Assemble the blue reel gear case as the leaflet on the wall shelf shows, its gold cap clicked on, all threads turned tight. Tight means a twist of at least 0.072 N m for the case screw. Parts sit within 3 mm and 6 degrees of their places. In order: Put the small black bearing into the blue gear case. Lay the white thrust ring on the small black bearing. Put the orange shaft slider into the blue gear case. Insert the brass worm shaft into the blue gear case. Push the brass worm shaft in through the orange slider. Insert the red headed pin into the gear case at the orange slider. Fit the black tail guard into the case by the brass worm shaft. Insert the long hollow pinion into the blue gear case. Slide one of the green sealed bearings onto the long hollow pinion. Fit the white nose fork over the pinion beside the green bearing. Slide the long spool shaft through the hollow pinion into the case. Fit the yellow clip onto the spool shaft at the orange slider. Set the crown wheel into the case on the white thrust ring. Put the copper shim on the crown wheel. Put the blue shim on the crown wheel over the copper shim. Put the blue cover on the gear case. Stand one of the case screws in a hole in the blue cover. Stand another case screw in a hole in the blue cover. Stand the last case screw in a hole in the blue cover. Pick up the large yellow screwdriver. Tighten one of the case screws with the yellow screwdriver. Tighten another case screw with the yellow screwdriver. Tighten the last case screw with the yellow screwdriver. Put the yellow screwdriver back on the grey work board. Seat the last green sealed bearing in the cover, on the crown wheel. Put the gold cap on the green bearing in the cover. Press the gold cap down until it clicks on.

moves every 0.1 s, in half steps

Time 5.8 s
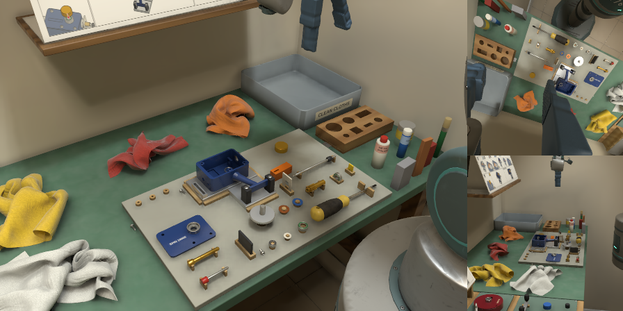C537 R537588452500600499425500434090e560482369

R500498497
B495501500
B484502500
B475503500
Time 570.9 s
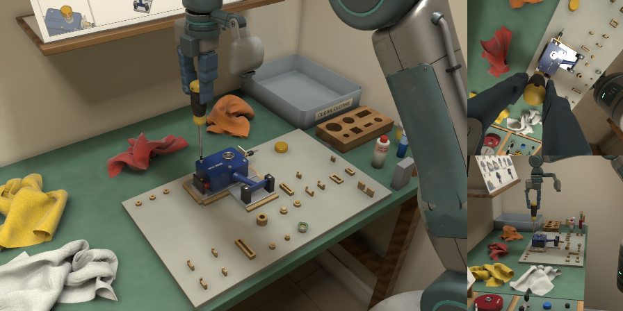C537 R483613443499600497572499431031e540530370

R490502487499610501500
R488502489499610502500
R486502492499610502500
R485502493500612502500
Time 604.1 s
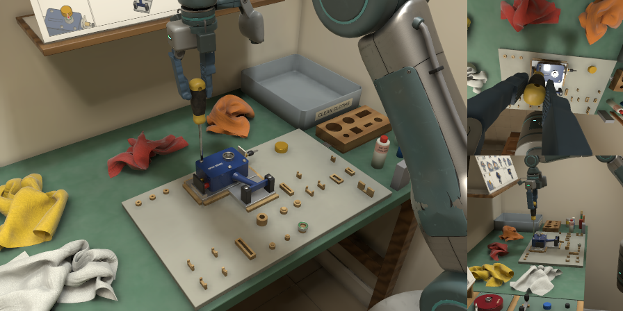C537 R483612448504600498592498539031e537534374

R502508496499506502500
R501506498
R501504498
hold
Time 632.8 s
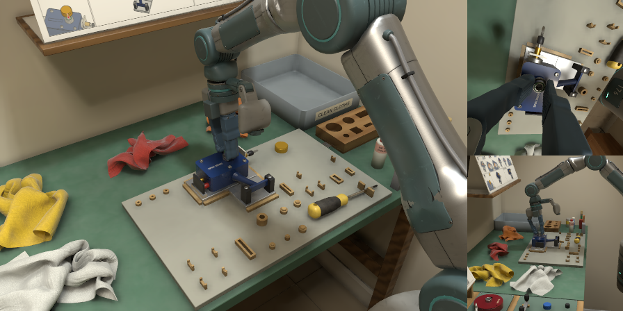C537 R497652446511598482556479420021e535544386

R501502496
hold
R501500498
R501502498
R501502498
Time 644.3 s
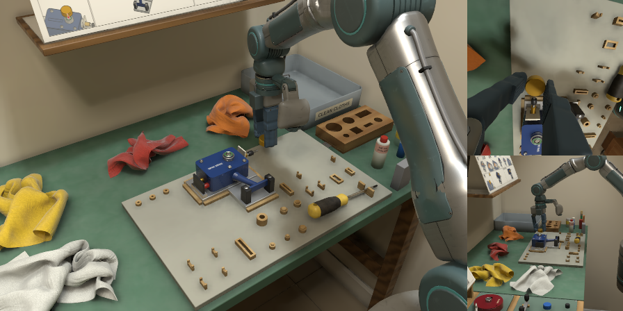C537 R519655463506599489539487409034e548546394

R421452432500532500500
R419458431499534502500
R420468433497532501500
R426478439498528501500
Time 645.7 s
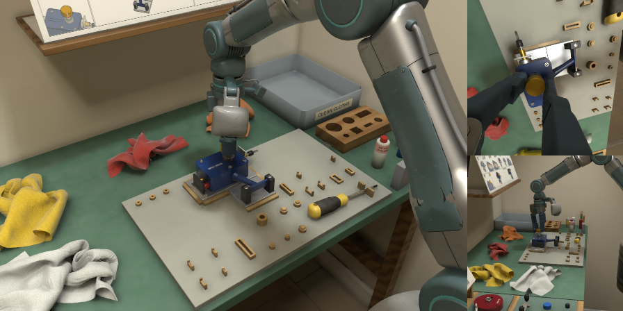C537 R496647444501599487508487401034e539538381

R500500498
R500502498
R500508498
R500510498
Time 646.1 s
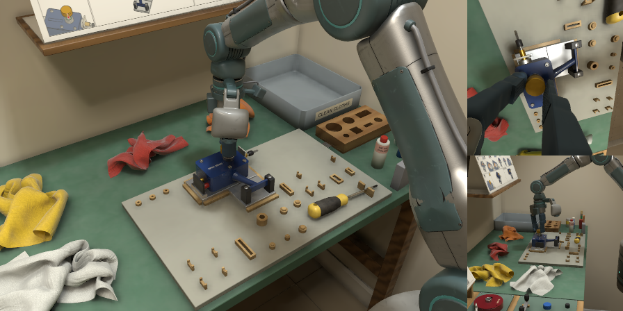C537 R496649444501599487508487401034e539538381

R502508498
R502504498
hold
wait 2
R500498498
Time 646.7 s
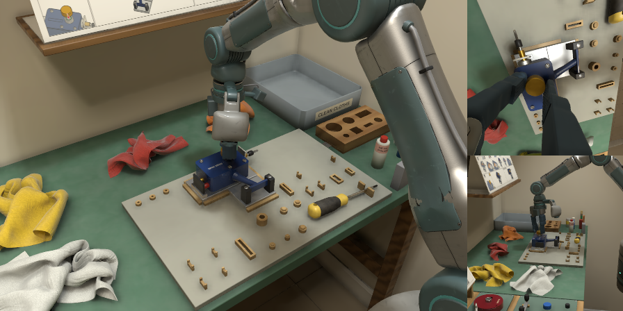C537 R496650444501599487508487401034e539539382

R500500496
hold
R500500498
R500502498
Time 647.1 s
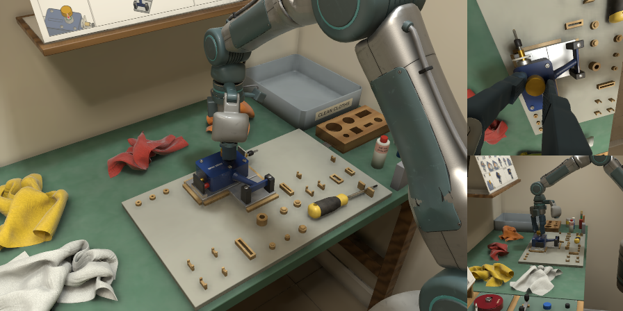C537 R496651444501599487508487401034e539539382

hold
R500502498
hold
R500498498
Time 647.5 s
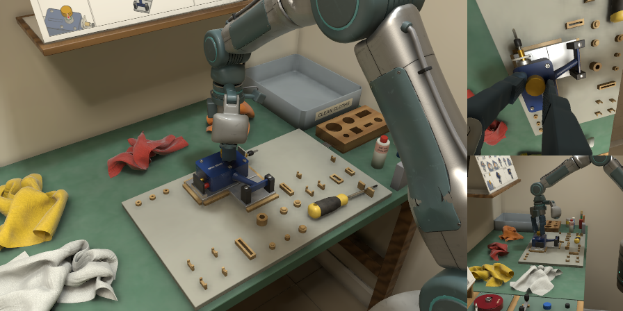C537 R496651444501599487508487401034e539539382

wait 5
R502498498500500500505
hold
hold
hold
hold
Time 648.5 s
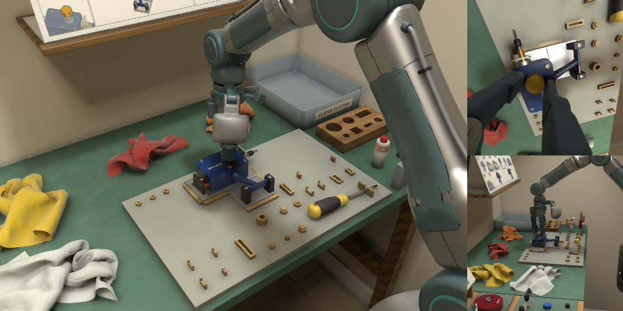C537 R496652444501599487508487401039e539539382

R500496498
hold
R500490496
R500484496502500500500
R500478500
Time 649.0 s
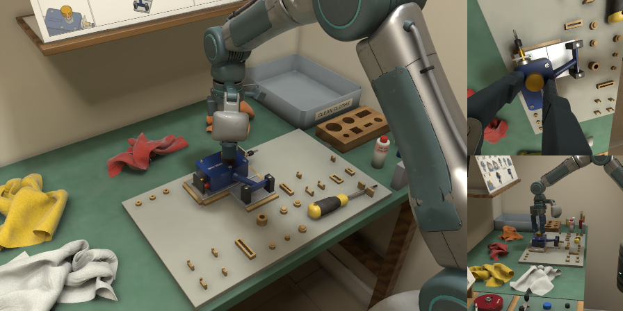C537 R496649444501599488508488401039e539538381

R500480506504500500500
R501486512508500501500
R499492516510500501500
R499496518512500501500
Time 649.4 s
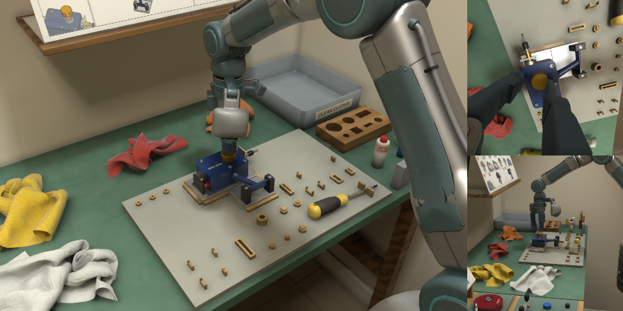C537 R496647447501600493508493401039e540537380

R499498520512500501500
R499498514510500501500
R501498508506500500500
R502498504504500500500
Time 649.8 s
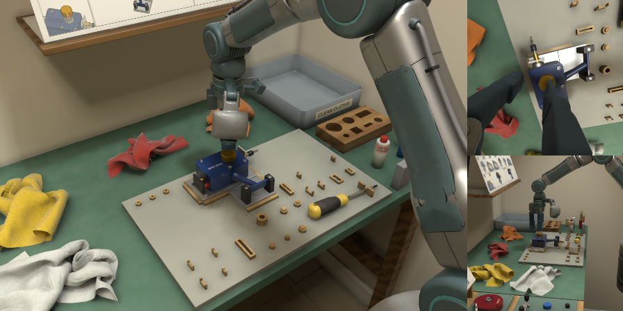C537 R496648450501600499508499400039e540537380

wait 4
R500498498
R500500498
R500502498
R500504498
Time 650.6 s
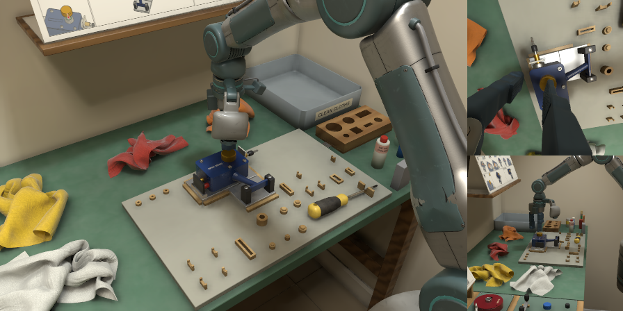C537 R496648450501600500508500400039e540537380

R500504498
R500502498
R500502498
R500504498
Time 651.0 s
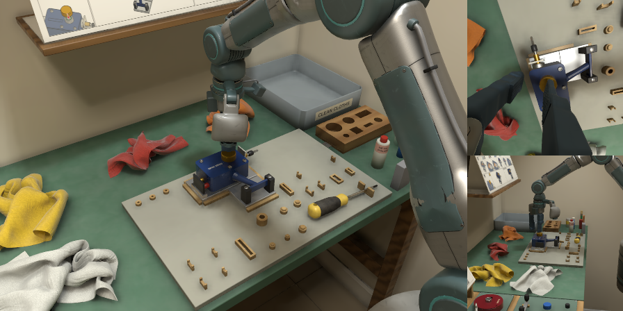C537 R496649450501600500508500400039e539537380

R500504498
R502504498
R502502498
R500502498
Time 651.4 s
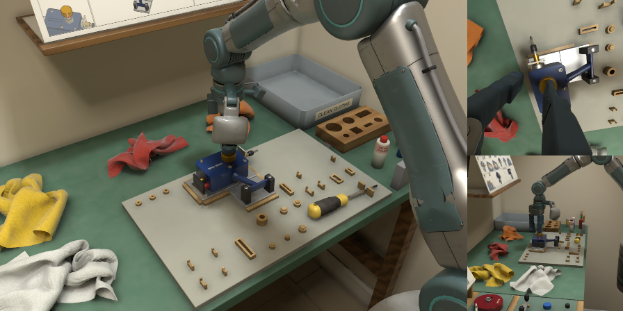C537 R496650450501600500508500400039e539538381

R500504498
R500506498
R500508498
R500510498
R500512498
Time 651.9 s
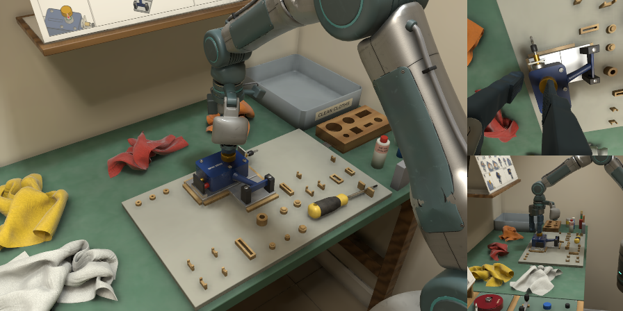C537 R496651451501600500508500400039e539538381

R500514496
R500516496
R500518498
R500520498
R500522498
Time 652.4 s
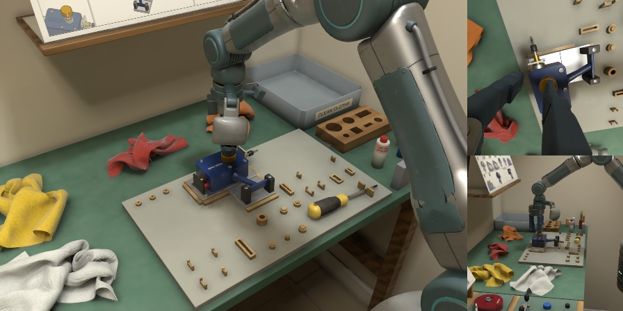C537 R496651450501600500508500400039e539538381

R500526498
R500528496
R500498498
hold
hold
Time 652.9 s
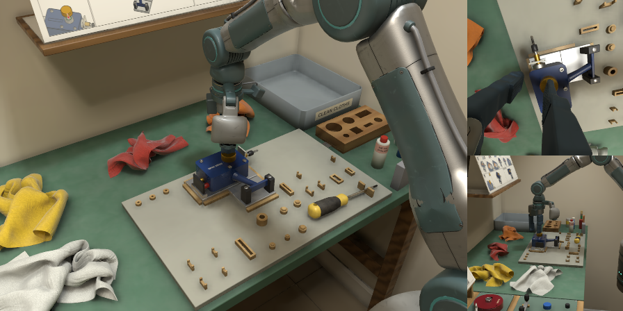C537 R495651451501600500508499400039e539538381

hold
hold
hold
R502496496
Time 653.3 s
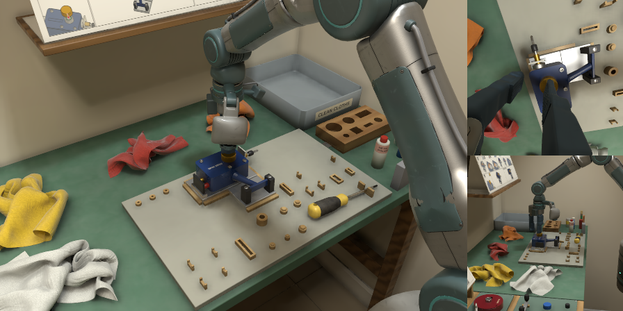C537 R495651451500600500508500400039e539538381

R500492498
R498480500
R498468500
R500468498
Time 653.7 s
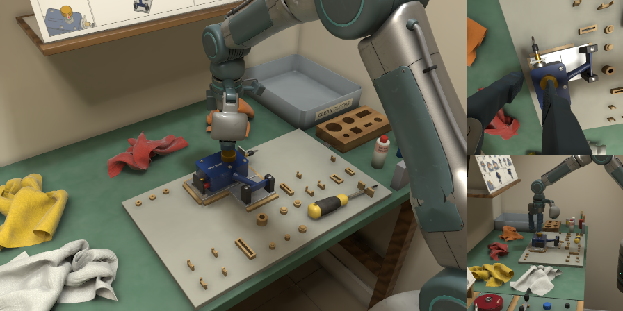C537 R495648451501600500508500400039e540537380

R500476498
R500488498
hold
hold
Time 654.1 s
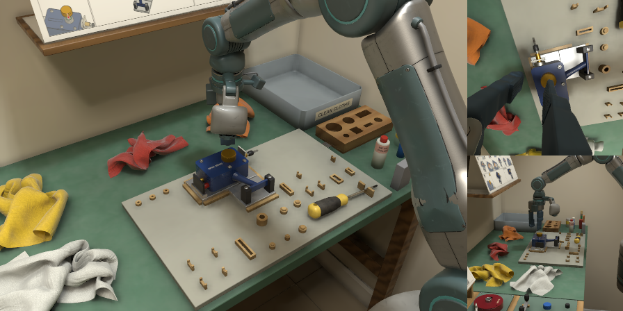C537 R495645451501600500508500400039e540536379

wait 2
R507488490500500500513
R512476481500500500525
R523454464
R530438450500500500531
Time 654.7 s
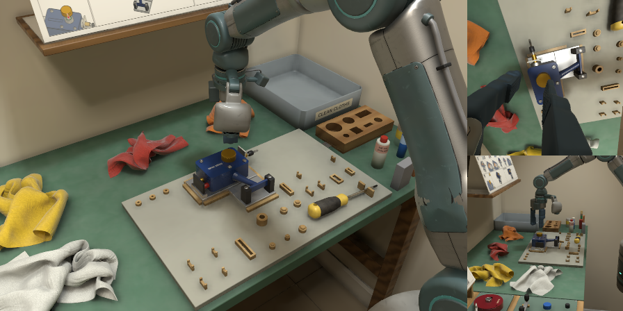C537 R497640447501600500508500400053e543532375

R534430444
R534434446
R525450458
R516466471
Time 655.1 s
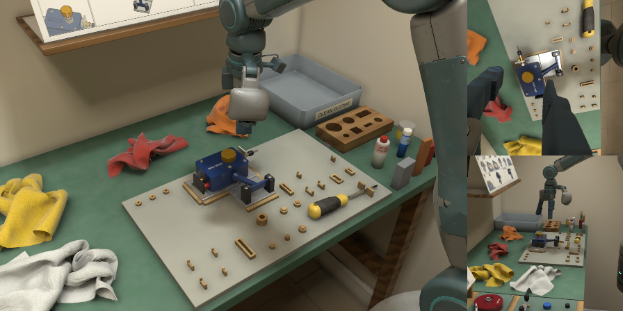C537 R504627437500600500508500400070e550523363

R507484487
hold
hold
hold
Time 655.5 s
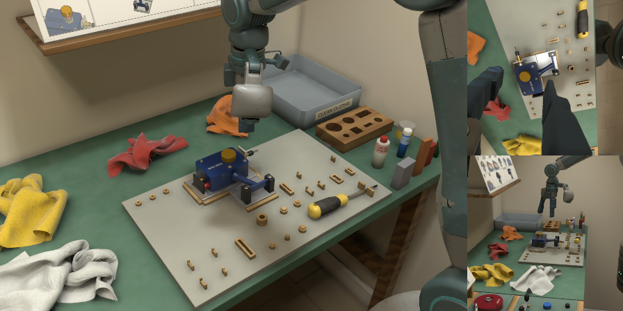C537 R505626436501600500508500400070e551522362

hold
hold
R503506508500494500508
R504518520500488500515
R506538543500478500500
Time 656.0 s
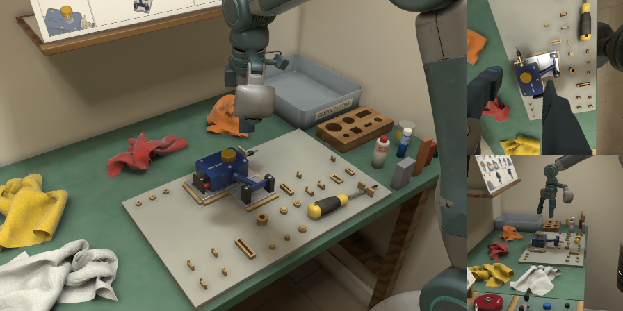C537 R505628438501600500512499401077e550523364

R507554559500468500512
R509564570502462500500
R508564572502460500500
R508562569502460501500
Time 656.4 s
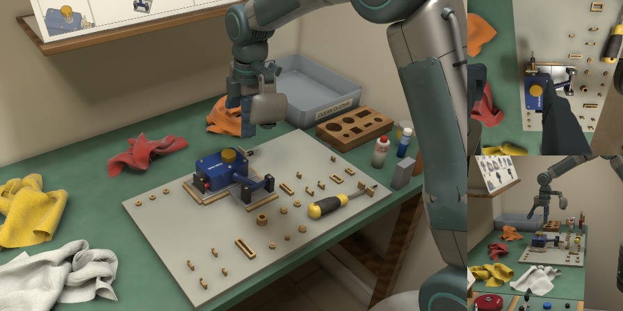C537 R507640452501600499537499407089e546532377

R509558564502464501500
R508544548502472501500
R504526530502482501500
R501510513
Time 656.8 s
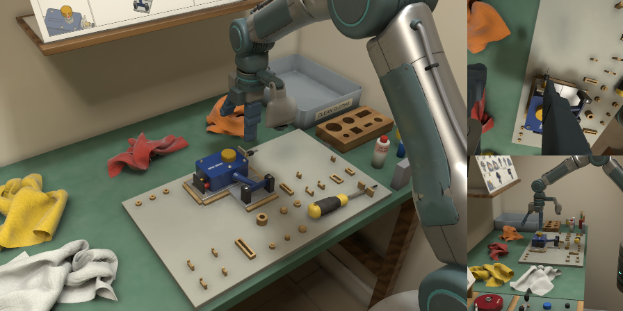C537 R508650462500600499556499417089e545540387

R501502503
hold
hold
hold
R499500497
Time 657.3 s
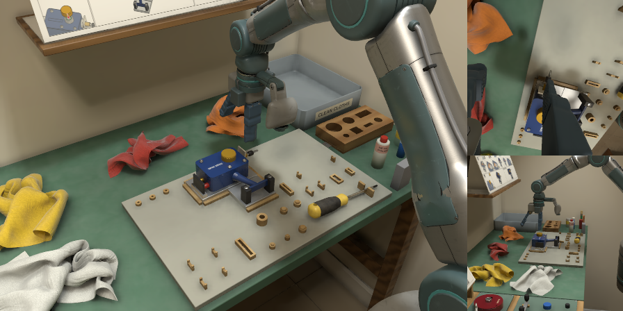C537 R508651463500600500556500417089e544541387

R499504497
R499512497
R498518496
R498518496
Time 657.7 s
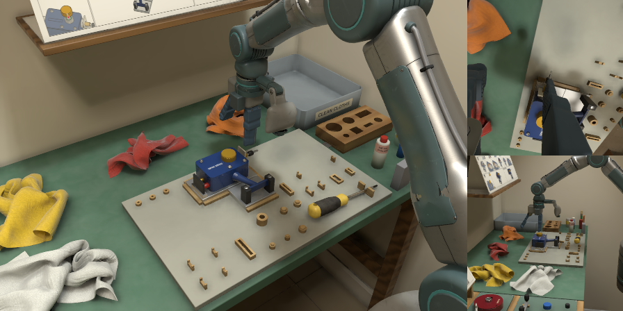C537 R508654463500600500556500417089e544542388

R498514496
R498508496
R498504496
hold
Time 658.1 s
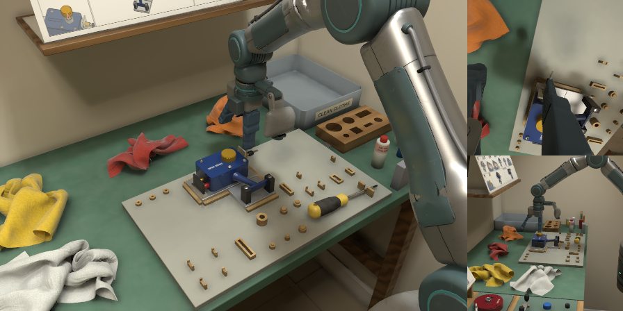C537 R507656463500600500556500417089e543543389

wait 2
R499496497
R498496496
R496498495
R496498495
R496498495
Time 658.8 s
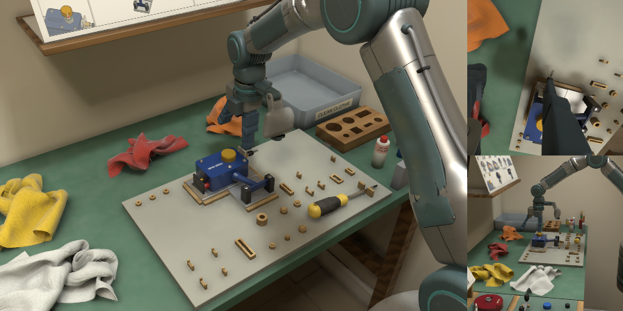C537 R507656462500600500556500417089e543543389

hold
R498496496
hold
R498496496
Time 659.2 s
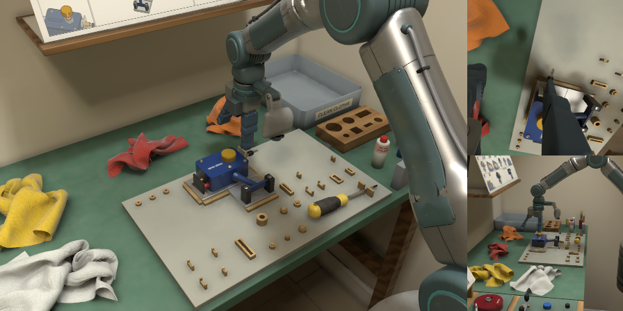C537 R506656462500600500556500417089e543543389

hold
R499498494
hold
R498498496
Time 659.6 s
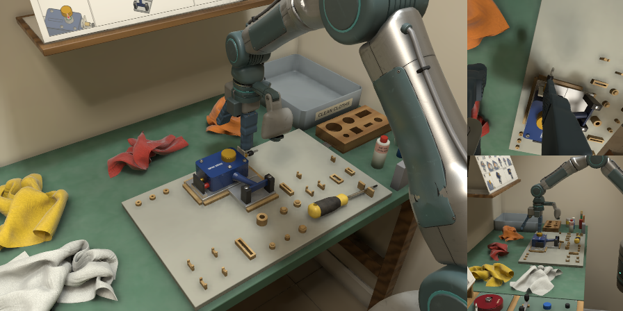C537 R506656462500600500556500417089e543542388

hold
hold
R498496496
hold
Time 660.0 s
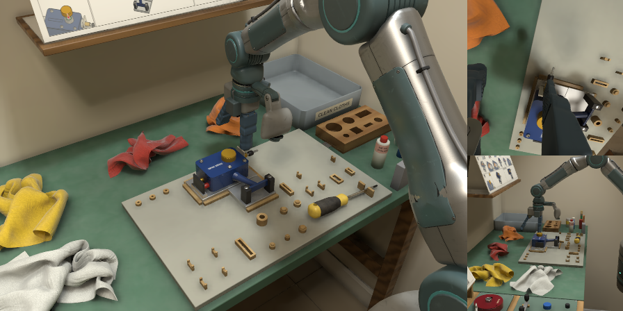C537 R505656462500600500556500417089e542543388

hold
hold
R503498499
R504496501
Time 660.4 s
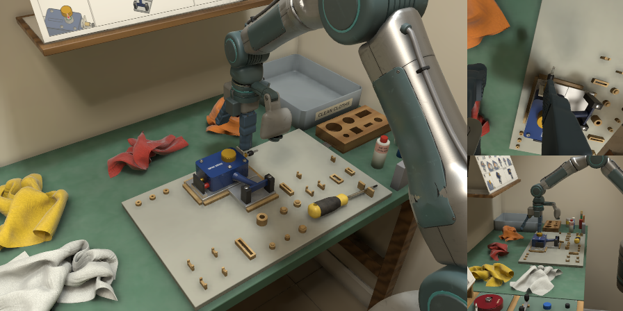C537 R505656461500600500556500417089e542543388

R506488502
R507478500
R508464496
R507450490
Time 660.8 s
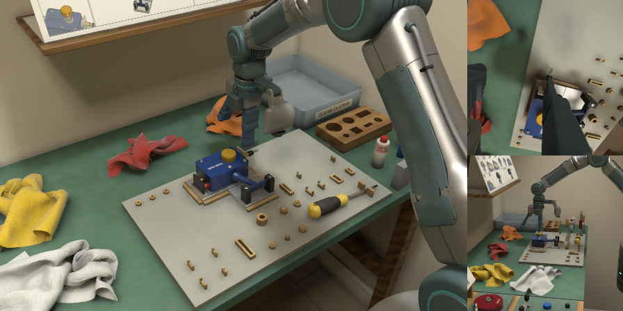C537 R507653462500600500556500417089e544541387

R509436480
R515428467
R519424462
R519428462
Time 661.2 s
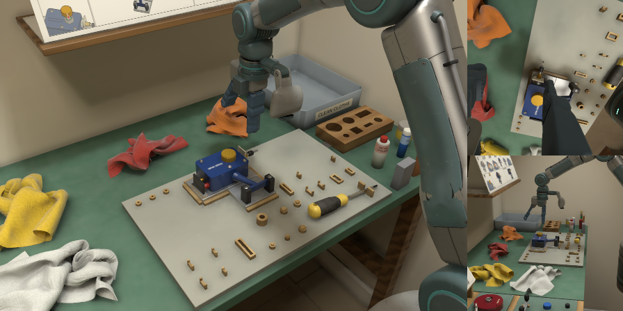C537 R510639457500600500556500417089e548533379

R513444470
R509464480
R504484491
R501494496
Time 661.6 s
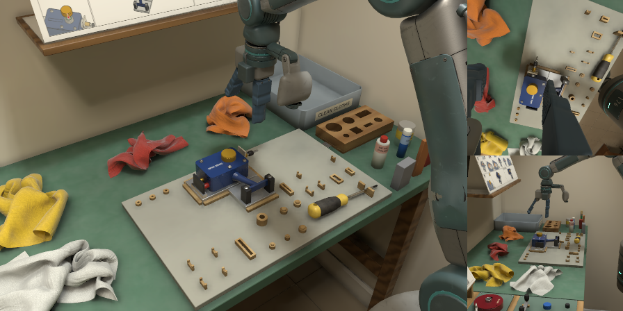C537 R512631452500600500556500417089e551528374

hold
hold
hold
R499508502
R496520509
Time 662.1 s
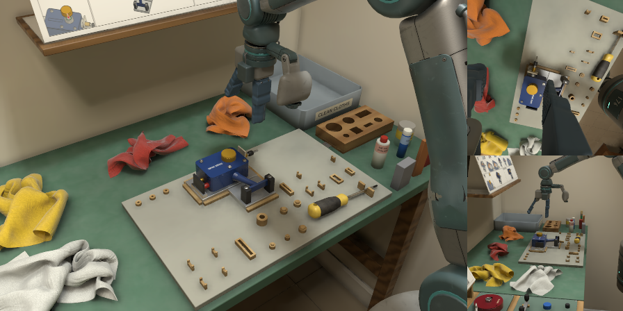C537 R511631453500600500556500417089e550529374

R493542522
R489560531501498498500
R488570535
R487568533500500500500
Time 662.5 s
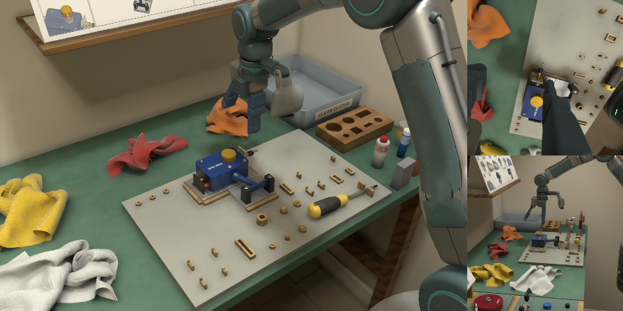C537 R509643459501600500557499418089e546536382

R490558525
R493548514
R495534504
R495524497
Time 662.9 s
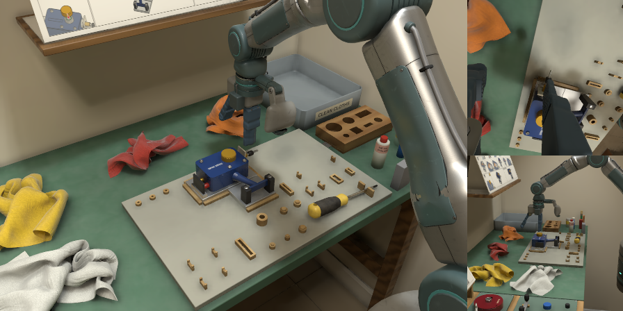C537 R507654463501600499556499417089e544542388

R497512493
R496506495
hold
R499498497
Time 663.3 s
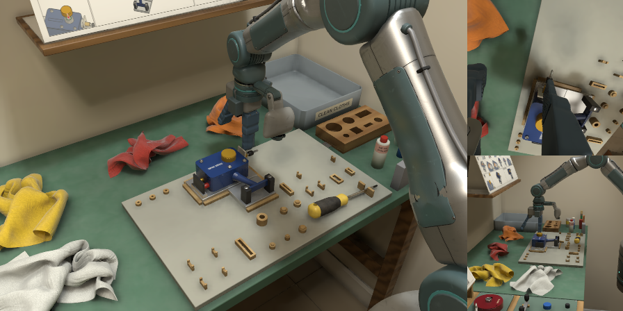C537 R507657462501600500556499417089e543543389

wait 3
R499496497
R498496496
R496498495
R495498494
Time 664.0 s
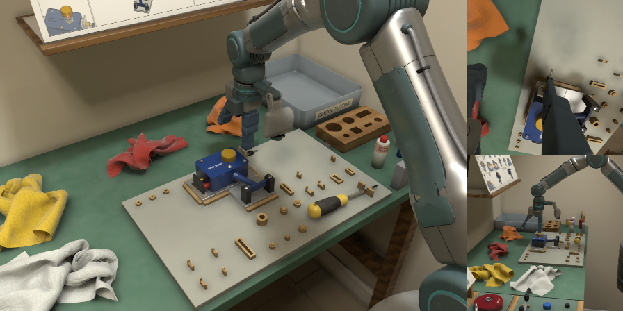C537 R506656462501600500556499417089e543543389

hold
R496496495
R496496495
hold
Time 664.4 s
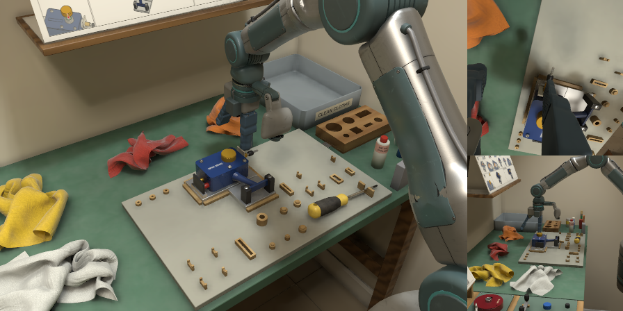C537 R506656461501600500556499417089e542543388

R498498496
hold
R498498496
hold
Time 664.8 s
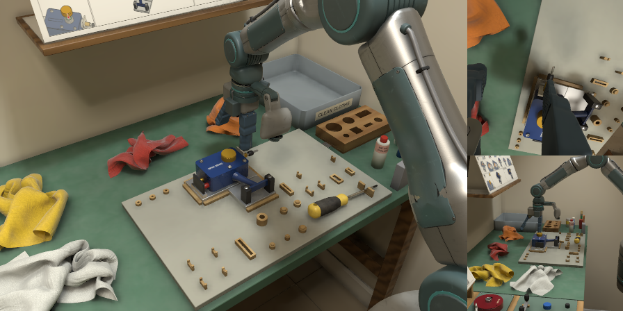C537 R505656461501600500556499417089e542543388

R499498497
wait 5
R501498498
hold
R504496501
R506494502
R508488503
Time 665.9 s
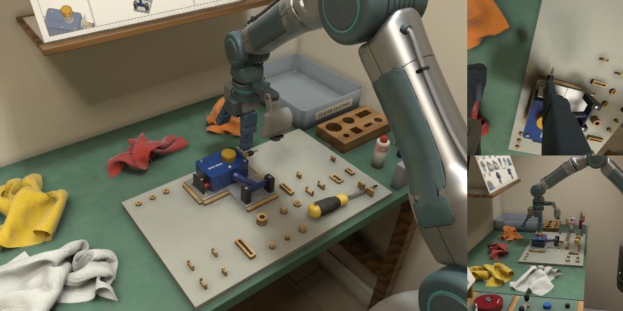C537 R506656462501600500556499417089e543543389

R506480502
R506470502
R504466501
R503470499
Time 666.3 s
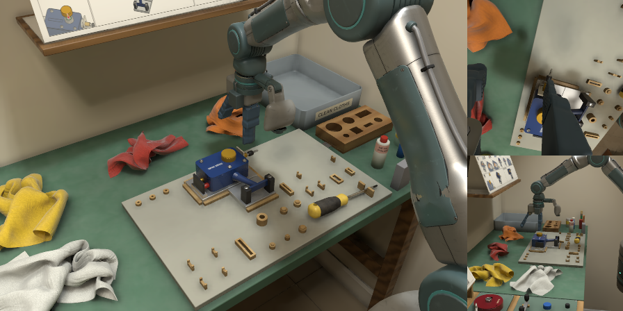C537 R507652463500600500556499417089e544541387

R501478498
hold
hold
hold
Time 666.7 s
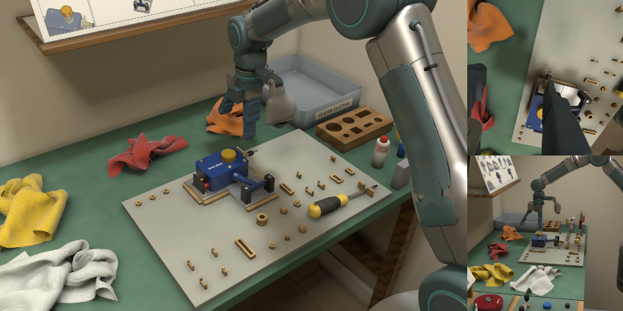C537 R507649463501600500556499417089e544540387

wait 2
R504488491
R507478483
R513460470
R520446460
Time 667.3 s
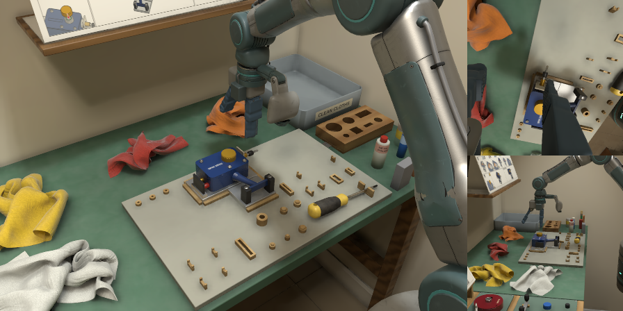C537 R508646461500600500556499417089e546537383

R523436455
R523434453
R522436454
R521442459
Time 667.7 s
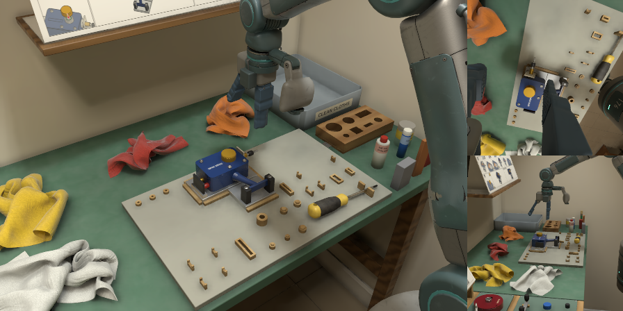C537 R513632451500600500556500417089e551528373

R517456468
R510470478
R503486488
R502494494
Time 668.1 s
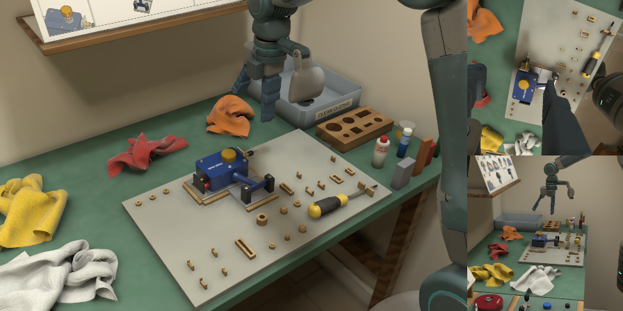C537 R516626446500600500556500417089e554524367

hold
hold
hold
hold
